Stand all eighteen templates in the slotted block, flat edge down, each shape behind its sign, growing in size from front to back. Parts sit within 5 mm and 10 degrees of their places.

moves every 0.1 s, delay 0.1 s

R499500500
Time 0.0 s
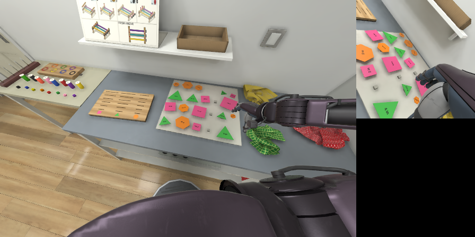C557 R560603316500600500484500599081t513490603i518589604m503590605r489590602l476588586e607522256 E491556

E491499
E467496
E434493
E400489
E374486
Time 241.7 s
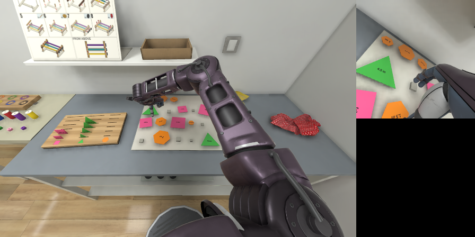C547 R466614371503600499531500595072t513497605i520582606m506581605r492534555l482533550e512543328 E472547

hold
hold
hold
hold
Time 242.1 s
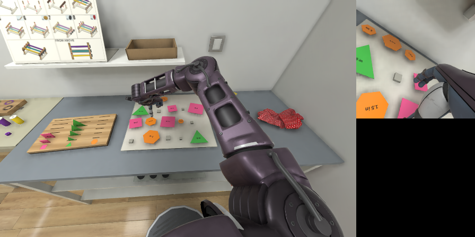C547 R466615371503600499531500595072t513497605i520582606m506581605r492534555l482533550e516543327 E472547

hold
hold
hold
hold
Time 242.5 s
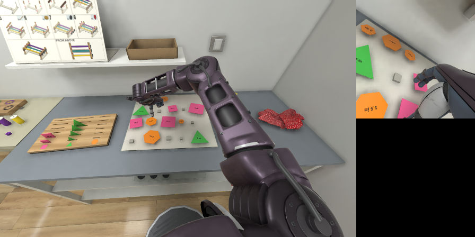C547 R466614372503600499531500595072t513497605i520582606m506581605r492534555l482533550e516543327 E472547

R506501496500499500500
R515502492500498500500
R526504487499496501500
R533507482499494501500
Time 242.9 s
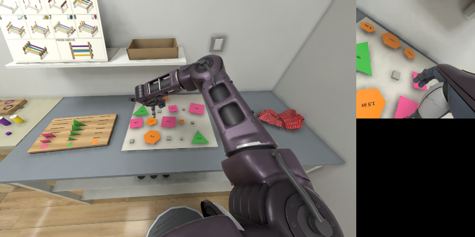C547 R470615370503600499529500596072t513497605i520582606m506581605r492534555l482533550e519542328 E472547

R541509478498493501500
R545509475498492501500
R547510475498492501500
R547510475498492501500
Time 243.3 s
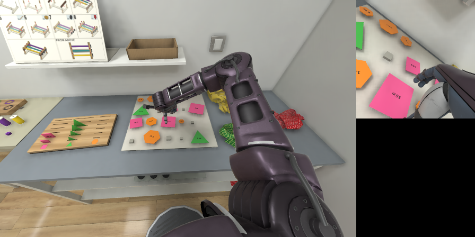C547 R486619362501600497519503598072t513497605i520582606m506581605r492534555l482533550e537541328 E472547

R547511475498491501500e559511487
R546511475498491500500e560519483
R547512475498492500500e561524477
R545512476498492500500e560525471
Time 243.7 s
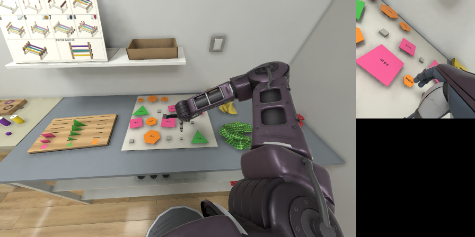C547 R505623352501600495508505600072t513497605i520582606m506581605r492534555l482533550e559545324 E472547

R542513478498493501500e555527467
R536513481498494500500
R527511486499495500500
R517508490
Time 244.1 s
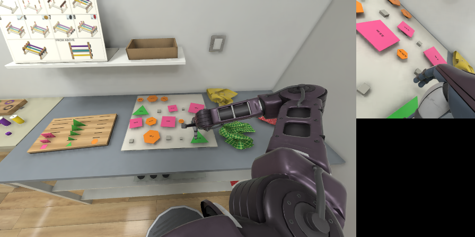C547 R521628344500600492498508600072t513497605i520582606m506581605r492534555l482533550e580554312 E472547

R508505495499498500500
Re504505494
R500500500
hold
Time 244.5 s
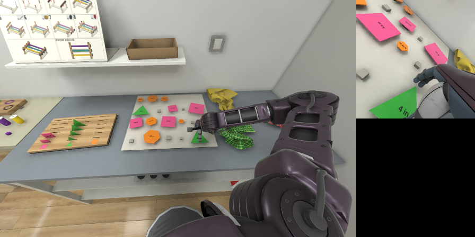C547 R524630342500600491495509600072t513497605i520582606m506581605r492534555l482533550e585556307 E472547

hold
R500504501
R502508502501500500500
R502510501
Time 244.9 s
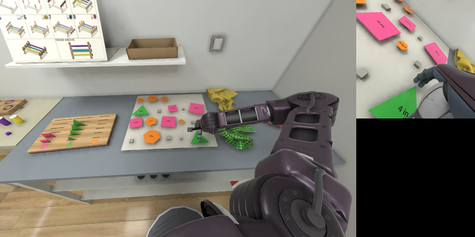C547 R525631343500600492495508600072t513497605i520582606m506581605r492534555l482533550e585556307 E472547

R500508500
R499506500
R499504499
hold
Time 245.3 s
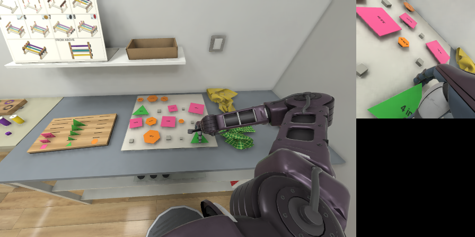C547 R525634343500600492495508600072t513496605i520582606m506581605r492534555l482533550e585557308 E472547

hold
hold
hold
R499500500
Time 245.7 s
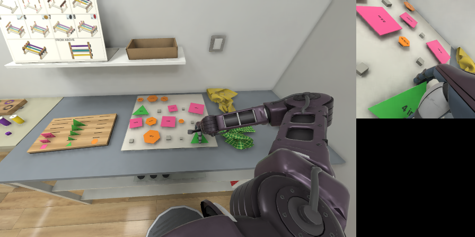C547 R525634343500600492495508600072t513496605i520582606m506581605r492534555l482533550e585557308 E472547

hold
R499500500
hold
hold
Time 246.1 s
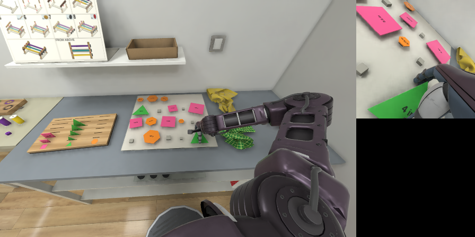C547 R525634343500600492495508600073t512496605i520582606m506581605r492534555l482533550e584557308 E472547

Rt500502500i500497500m500496500
R499500498t500511500i500489500m500488500
R499500497i500489500m500488500
R500500496499501500500t500502500i500490500m500488500
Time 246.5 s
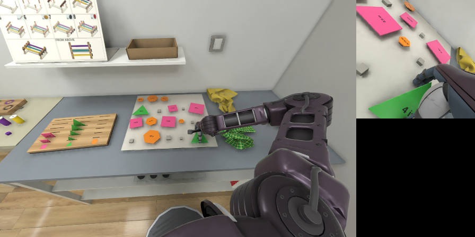C547 R525634343500600492495508600061t513501605i520575606m506574605r492534555l482533550e584557308 E472547

R500499497t500494500i500491500m500495500
R500499497499500500500i500496500m500495500
R499500497498499500500i500495500m500497500
R499500498497500500500t500505500i500500499m500498499
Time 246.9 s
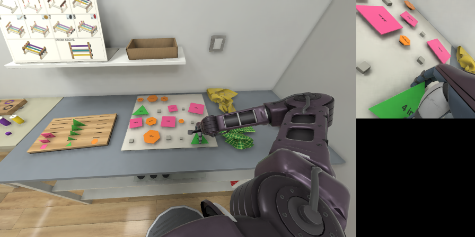C547 R525634342500600491496509599056t512497605i520566606m506566605r492534555l482533550e585557308 E472547

R499499501496500499500t500503500i500498500m500499500
R499498503495500499500t500510499
R499499503495500500500t500509499
R499499504496500500500t500509499
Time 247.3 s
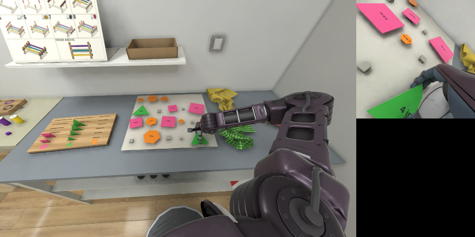C547 R525634342501599485496515599047t512504605i520564606m505564605r492534555l482533550e584557308 E472547

R499499504496500500500t500501500i500499500m500499500
R499499504496500500500t501506500i500496499m500496499r500500499
R499500502497500500500t501512499i499493498m500493498r500500497l500500498
Rt501515498i499493498m500493498l501500498
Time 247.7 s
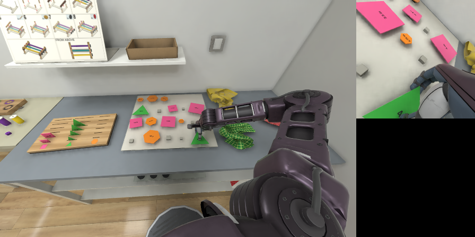C547 R525634344501598479496521598038t513511604i520561605m505562605r492534555l482533550e583556309 E472547

Rt500502500i500502501m500502501r500500501l500500501
Rt500504500i500500501m500501501r500500501l500500501
R500501500t500504500i500501501r500501499l500501499
Ri500496500m500497500r500500498l501500498
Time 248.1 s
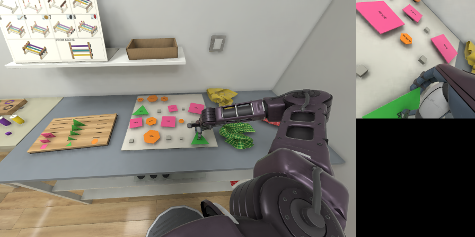C547 R525634344501598478496522598031t513516604i519560605m505560605r492534554l482533549e583556309 E472547

Rt500503500r500500498l501500498
R500501499499500499500t500507499i500496499m500496499r500500498l500500498
R500502498496500499500t501512498i500494499m500494499r500500498
R500502497494500500500t501514497i499494498m500494498r500500498l500500498
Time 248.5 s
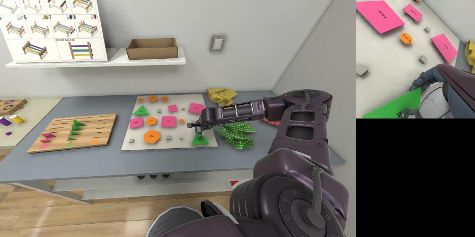C547 R525634344501597477496523597027t513517604i520557605m505557604r492534551l482533546e583556310 E472547

R500502497494500500500t501515497i499493498m500494498r500500498l500501498
R500502497495500500500t501514497i499494499m500495499r500500498
R500502497494500499500r500501498l500501498
R500503498495500499500t501508499i500497500m500498500
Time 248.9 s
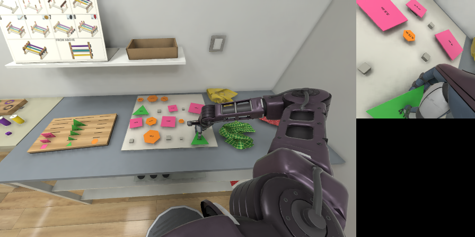C547 R525634342501595469496531595016t513523603i519552604m505552603r492534549l482534544e582555310 E472547

R500503499496500500500t501502500i501500500m500501501
R500502499498500500500m500502501r499501501l500500501
hold
Ri499499500
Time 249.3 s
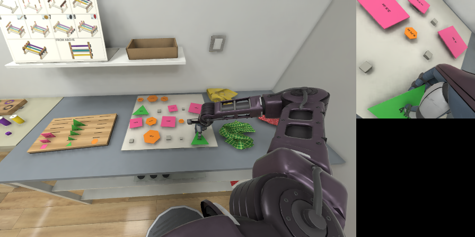C547 R525634342501593464496536593015t513524603i520552604m505552604r492535548l482534544e582555311 E472547

Rt500501500i499499500m500499500
Rt500500501i499500500
Rt500501500i500499500
R499501500498500500500r500499501l501500501
R499501501496500500500
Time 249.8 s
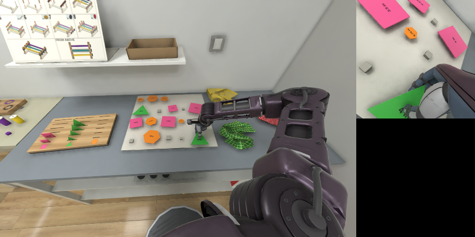C547 R525634342501593464496536593016t513523604i519553605m505552604r491536549l482535544e582555311 E472547

R499500502495500499500t500505499i500496499m500497499
R499497501495500499500l500499501
R499494500m500498500
R499492498t501504499
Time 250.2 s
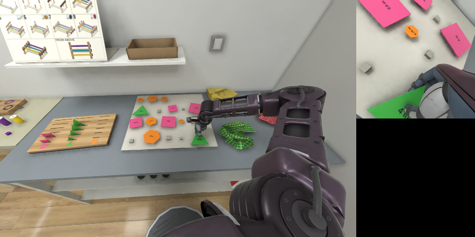C547 R525634342502591458496542591012t512525603i520550604m505550604r491535550l482534545e580555312 E472547

R500490495500500500500t501503499i500498500m500499500
R500487493499500500500t501503499m500498499l501500499
R500483490494500500500t500499502i500500501m500498501r500499505l501499504
R499484490491500500500i500499501
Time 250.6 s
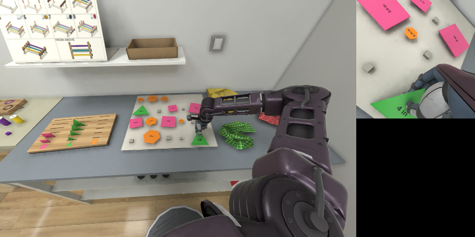C547 R525630341502590457496543590006t513530602i520548604m505549604r491535550l482533546e581554311 E472547

R499490494493500500500t499499502i500498501m500498502
Rt500503501i500497501m500496501
Rt500505500i500496500m500495500
Rt500505500i500495500
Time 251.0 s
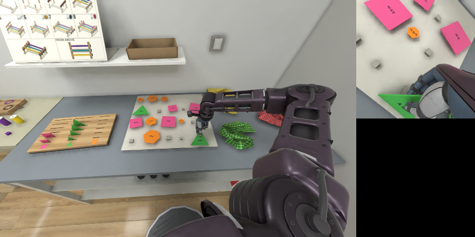C547 R525626338502586449496551586005t513529605i520547605m505546606r491534555l482532550e582553310 E472547

Rt500506500
Rt500506498i499497498m500497498
Rt501511496i498495498m499494497r500500498l500501498
Rt502516493i498493496m499492495l501500498
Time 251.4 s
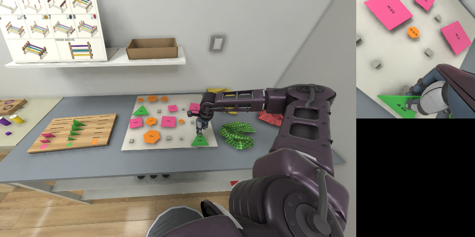C547 R525626338502586449496551586000t513532605i520544606m506544606r491534555l482532550e582553311 E472547

Rt502515494r500500497
Rt501515494i498492497m499492496l501500498
R499499499r500500498
Rr500500498l500500498
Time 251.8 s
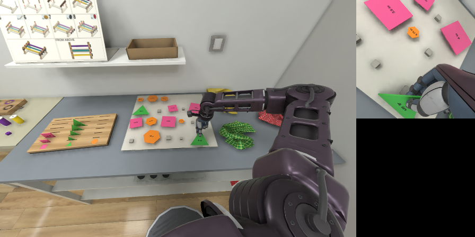C547 R525626338502586449496551586000t513533604i520544605m505543605r491534553l483533548e582553311 E472547

R500497498499500500500
R500494497498500500500t502515494r500500498l500500498
R500486498495500500500
R499478499493500499500r500501498l500501498
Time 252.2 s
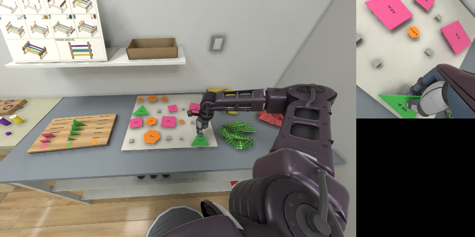C547 R525625338502585448496552585000t513533604i520544606m504543605r492533551l482533546e582553310 E472547

R499480500494499499500
hold
hold
Rr500501499l500501499
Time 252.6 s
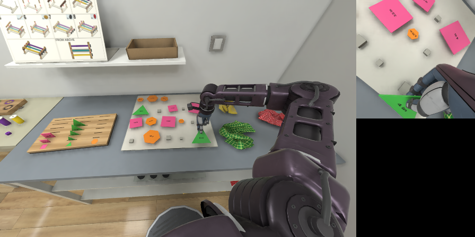C547 R525618338503582442496558581000t513533604i520544606m504543605r492534549l482534544e582551311 E472547

hold
B502503503
B510511511
Rt501515494i498492496r500501499l500501500 B521523523
B529534532
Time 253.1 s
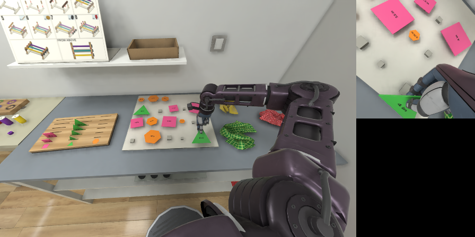C547 R524618338503582442496558581000t513533604i520544606m504543605r492535548l482535543e580551311 E472547

B532538536
B531536534
B524527526
B513515515
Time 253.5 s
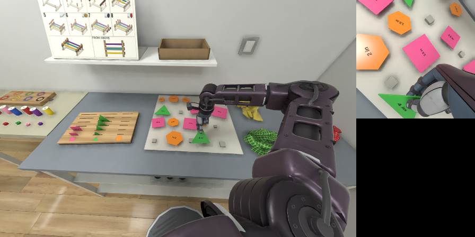C547 R525618337504581442496558581000t512533604i519543605m504543605r492536547l481535543e583551310 E472547

B507508509
B513512514
B526522525
B535531534
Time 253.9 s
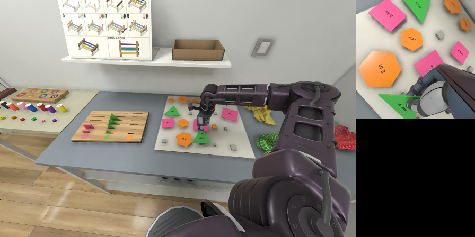C547 R525618338502582442496558582000t512533604i519543605m504543605r492536547l481535543e580551311 E472547

B538534536
B533530532
B524521523
B511510511
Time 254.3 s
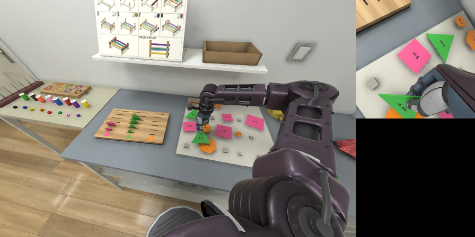C548 R525618337504581442496558581000t512533604i519543605m504543605r492536547l481535543e583551310 E472547

B510507509
B519512517
B532522528
B540528535
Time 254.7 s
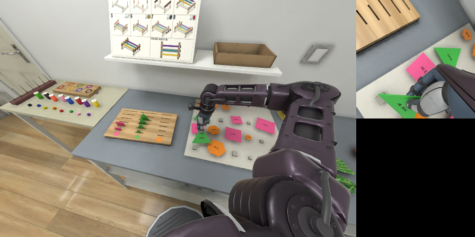C547 R524618338502582442496558582000t512533604i519543605m504543605r492536547l481535543e579551312 E472547

B542528536
B535523531
B522515520
hold
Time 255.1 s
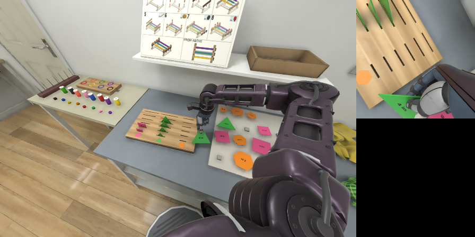C548 R526618337504581442496558581000t512533604i519543605m504543605r492536547l481535543e583551310 E472547

hold
hold
hold
hold
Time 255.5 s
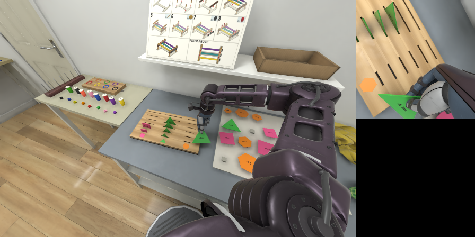C547 R525618338503582442496558581000t512533604i519543605m504543605r492536547l481535543e581551311 E472547

hold
hold
hold
R495496504501501500500t501514495i499493497m501494497
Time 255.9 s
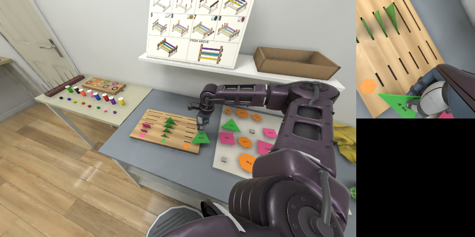C547 R525618338503581442496558581000t512533604i519543605m504543605r492536547l481535543e582551311 E472547

R489492511502502500500t500511496i499494498m501495498
R482487520503503500500t500509497m500496499
R477483526505505499500t500508498i499495499m499497499
R471479532506506499500t500507498i499496499l501499500e470482519
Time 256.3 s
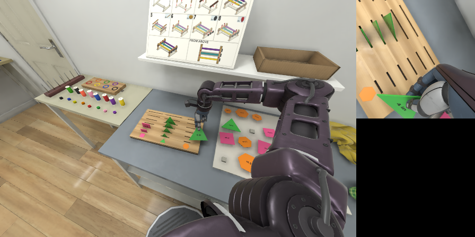C547 R521616342502583444498556583000t512532604i520543605m506544606r492536547l481535543e578550313 E472547

R468477536506506499500m500496498r500500501l501499501e464479520
R467477537507506499500t500507498e463481518
R467479537507507499500i499497499r500499502l500500502e460482516
R466483538507507499500t500506498e458484514
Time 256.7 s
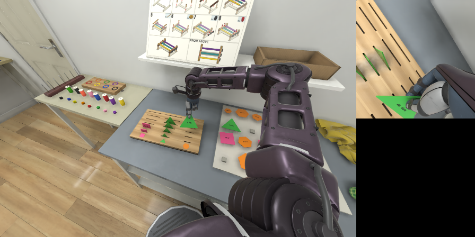C547 R510607356499587450506550587000t512532605i520543606m506544606r492536548l482535543e565543321 E472547

R467490537507506499500l500499501e456492514
R470504533506506499500m500497499r500500501e459503512
R473517529506505499500l501499501
R480529523505504499500t501506498
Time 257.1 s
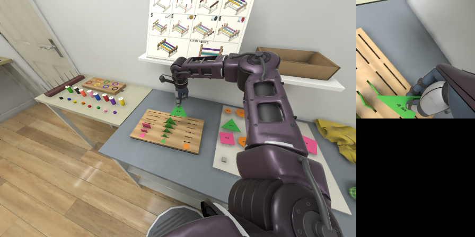C547 R497604371496591458514542590000t512531605i519543606m506543606r492535549l482534545e548539326 E472547

R485534516504503499500m499497498r500500501
R491531509
R495523505
R498512502501501500500
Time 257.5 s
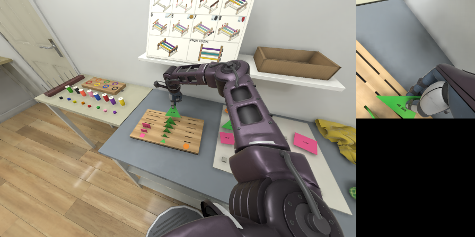C547 R490615379495593462519538591000t512531605i519543606m506543606r492535550l482533546e536546329 E472547

hold
R500500499501500500500
hold
hold
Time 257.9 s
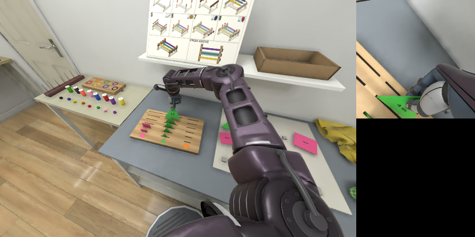C547 R489619380495593463519537591000t512531605i519543606m505543606r492535551l482533546e535549329 E472547

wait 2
R500498498
hold
R500499498
hold
